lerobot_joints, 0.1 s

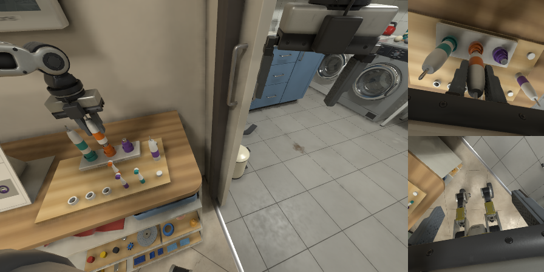R joints 129 28 -102 97 -55 93 -114, 394 -88 1169, 0 0 -100, 0 -100 0, 110. L joints -28 111 17 103 106 -74 50, 389 428 985, 0 0 -100, 52 -85 0, 25. Torso joints 426. Base. Camera 120 18 1303, 70 15 -70, 21 -98 0
{"right_j1.pos": 129.2, "right_j2.pos": 28.0, "right_j3.pos": -102.0, "right_j4.pos": 97.0, "right_j5.pos": -55.2, "right_j6.pos": 93.4, "right_j7.pos": -113.6, "right_grip.pos": 100, "left_j1.pos": -28.4, "left_j2.pos": 110.7, "left_j3.pos": 17.0, "left_j4.pos": 102.7, "left_j5.pos": 105.6, "left_j6.pos": -73.9, "left_j7.pos": 50.1, "left_grip.pos": 23, "t1.pos": 426.1, "forward.pos": 0.0, "left.pos": 0.0, "turn_left.pos": 0.0}

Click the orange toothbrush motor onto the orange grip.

{"right_j1.pos": 129.2, "right_j2.pos": 28.0, "right_j3.pos": -102.0, "right_j4.pos": 97.0, "right_j5.pos": -55.2, "right_j6.pos": 93.4, "right_j7.pos": -113.6, "right_grip.pos": 100, "left_j1.pos": -28.9, "left_j2.pos": 110.8, "left_j3.pos": 17.1, "left_j4.pos": 102.6, "left_j5.pos": 105.6, "left_j6.pos": -73.4, "left_j7.pos": 50.1, "left_grip.pos": 0, "t1.pos": 426.1, "forward.pos": -0.1, "left.pos": 0.0, "turn_left.pos": 0.0}
